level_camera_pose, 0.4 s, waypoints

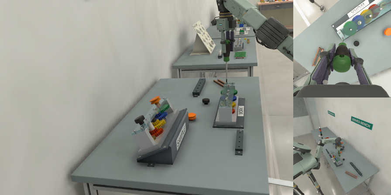R 364 293 1488, 0 100 0, -78 0 -62, 33. Base. Camera 568, -4 32 95, 99 11 0
R591573622500600500422500438033 B500500500

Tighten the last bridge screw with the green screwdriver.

R590573623500600500503500400000
